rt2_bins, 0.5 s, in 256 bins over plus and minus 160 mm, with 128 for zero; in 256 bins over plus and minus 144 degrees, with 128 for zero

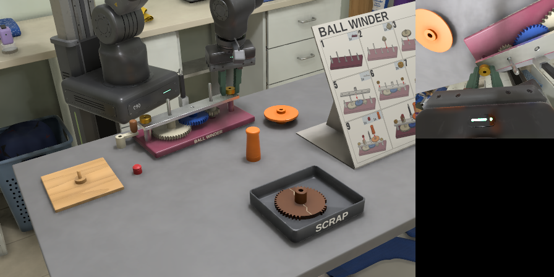R 502 -40 79, -18 13 -98, -59 -81 0, 24. Camera 1177 -894 543, -58 65 -48, 77 63 -7

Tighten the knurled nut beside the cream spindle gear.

0 131 129 128 128 128 75 255
